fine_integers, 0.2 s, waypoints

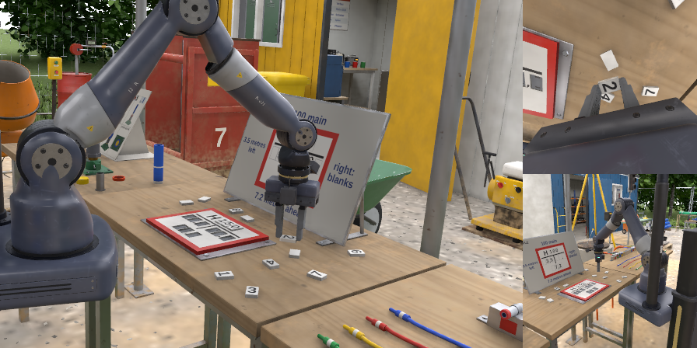R 548 17 63, 0 0 -100, 81 -59 0, 35. Base. Camera 70 -1060 486, 34 91 -24, 94 -34 6
54760,1662,6322,28030,14164,78,3466,0,0,0

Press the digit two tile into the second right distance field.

50700,7234,6256,25234,18712,63,115,0,-2,-1
